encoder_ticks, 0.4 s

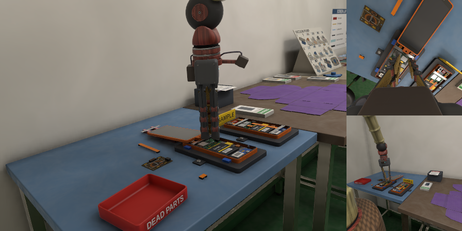R joints -44 14 26 104 -6 36 -10, 410 348 855, 5 -4 -100, 86 -51 7, 24. Torso joints 145. Base. Camera -174 650 1088, 91 -32 -28, -35 -93 -8
1543,2202,2339,3232,1977,2457,1935,24,145,0,0,2048

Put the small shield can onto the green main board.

1544,2209,2345,3232,1976,2443,1902,20,145,0,0,2048
